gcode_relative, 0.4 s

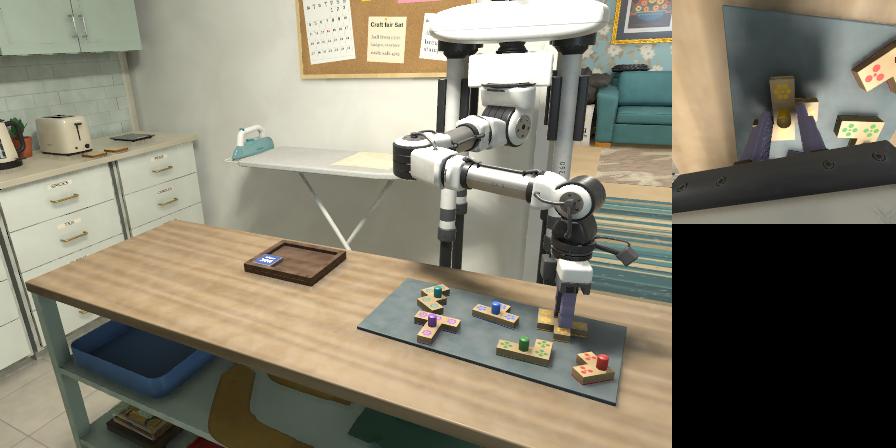R 735 140 39, 0 0 -100, 99 12 0, 30. Base. Camera 1597 47 518, -87 -34 -34, -35 94 -5

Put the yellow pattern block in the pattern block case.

G91 G1 X0.0 Y-0.2 Z-0.6 A0.0 B0.0 C0.0 S0.0
